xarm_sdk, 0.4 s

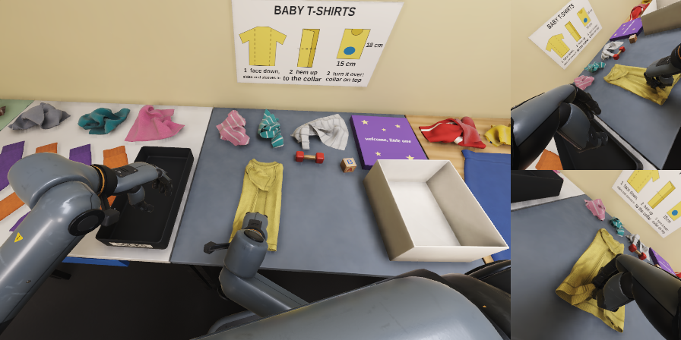R 363 -67 17, 0 -1 -100, 91 -42 0, 0, tips 16 49 119, 24 55 123, 6 58 124, -13 54 121. L 438 146 201, 0 -1 -100, -74 67 0, 36, tips 16 -20 124, 26 -72 125, 6 -73 125, -15 -73 121. Base. Head -14 53. Camera 122 -18 663, 59 -15 -79, -25 -97 0
right.set_servo_cartesian([362.6, -66.9, 16.7, 179.8, 0.6, 65.0])
right.set_gripper_position(0)
right.move_thumb(15.6, 49.3, 118.6)
right.move_index(24.2, 54.7, 123.3)
right.move_middle(5.6, 58.1, 123.8)
right.move_ring(-13.2, 53.6, 120.6)
left.set_servo_cartesian([438.4, 145.7, 201.5, -179.8, -0.6, -132.2])
left.set_gripper_position(315)
left.move_thumb(16.4, -20.4, 123.6)
left.move_index(25.8, -72.5, 125.1)
left.move_middle(5.6, -72.6, 124.6)
left.move_ring(-14.9, -72.9, 120.9)
base.move(0.0, 0.0, 0.0)
head.move(-14.2, 52.6)

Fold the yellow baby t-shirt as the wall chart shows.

right.set_servo_cartesian([361.7, -66.6, 18.0, 180.2, 0.8, 65.0])
right.set_gripper_position(5)
right.move_thumb(20.4, 69.1, 109.1)
right.move_index(23.2, 38.5, 116.5)
right.move_middle(5.6, 47.7, 120.2)
right.move_ring(-13.1, 51.2, 120.6)
left.set_servo_cartesian([438.8, 145.7, 201.3, -179.8, -0.6, -132.2])
left.set_gripper_position(318)
left.move_thumb(16.4, -20.2, 123.7)
left.move_index(25.7, -71.9, 125.0)
left.move_middle(5.6, -72.1, 124.6)
left.move_ring(-14.8, -73.0, 120.9)
